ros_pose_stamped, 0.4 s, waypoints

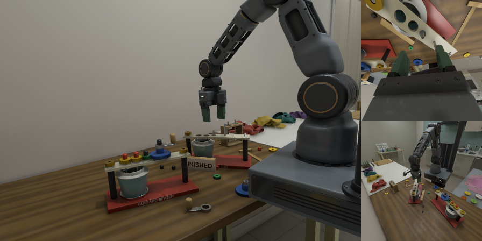R 448 -20 195, -4 0 -100, -24 -97 1, 62. Base. Camera -107 691 365, 71 -68 -19, -70 -71 -6
pose: {position: {x: 0.4483, y: -0.0198, z: 0.1954}, orientation: {x: 0.992, y: -0.122, z: -0.020, w: 0.003}}
gripper: {position: 0.0616}
base: {forward: 0.0000, left: 0.0000, turn_left: 0.000}

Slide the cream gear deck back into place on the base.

pose: {position: {x: 0.4555, y: -0.0300, z: 0.1798}, orientation: {x: 0.995, y: 0.101, z: -0.001, w: -0.002}}
